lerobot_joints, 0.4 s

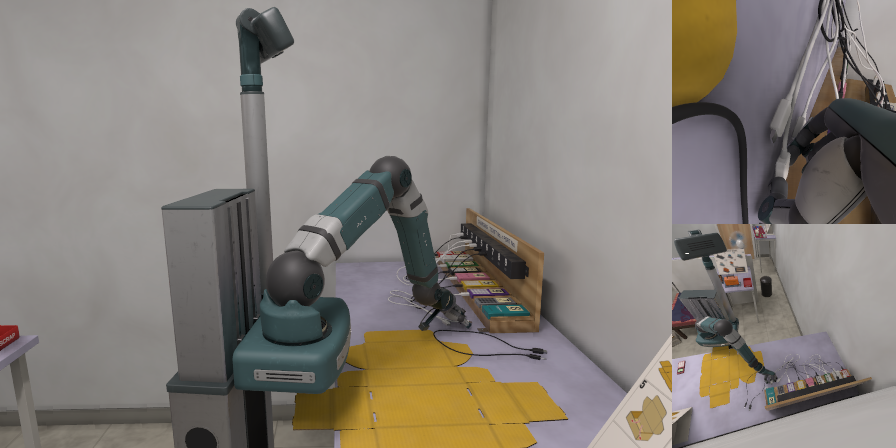R joints -52 53 108 -39 -64, 467 485 3, 76 10 -64, -14 99 -1, 8, tips 17 30 106, 18 62 108, 7 45 63. Torso joints 590. Base. Camera 264 -845 580, -14 97 -20, 99 14 -3
{"j1.pos": -52.1, "j2.pos": 52.5, "j3.pos": 107.6, "j4.pos": -39.1, "j5.pos": -63.8, "grip.pos": 8, "thumb_x.pos": 17.4, "thumb_y.pos": 30.5, "thumb_z.pos": 106.3, "index_x.pos": 18.0, "index_y.pos": 61.8, "index_z.pos": 107.9, "middle_x.pos": 6.8, "middle_y.pos": 44.7, "middle_z.pos": 62.6, "t1.pos": 589.6, "forward.pos": 0.0, "left.pos": 0.0, "turn_left.pos": 0.0}

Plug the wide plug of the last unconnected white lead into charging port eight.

{"j1.pos": -52.5, "j2.pos": 52.4, "j3.pos": 108.5, "j4.pos": -39.9, "j5.pos": -63.6, "grip.pos": 9, "thumb_x.pos": 17.8, "thumb_y.pos": 30.2, "thumb_z.pos": 106.5, "index_x.pos": 18.0, "index_y.pos": 62.0, "index_z.pos": 108.0, "middle_x.pos": 6.8, "middle_y.pos": 44.7, "middle_z.pos": 62.5, "t1.pos": 589.5, "forward.pos": 0.0, "left.pos": 0.0, "turn_left.pos": 0.0}
